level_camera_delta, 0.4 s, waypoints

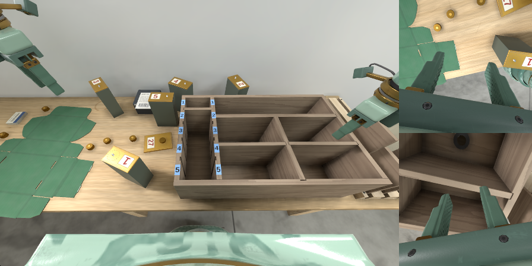R 413 329 239, -1 100 0, 90 1 44, 40. L -378 221 304, 1 100 0, 88 -1 -47, 58. Base. Head 0 54. Camera 549, 0 81 58, 100 0 0

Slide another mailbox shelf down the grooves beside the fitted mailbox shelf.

R654502446500547500500 L500500500500500500500 B500500500
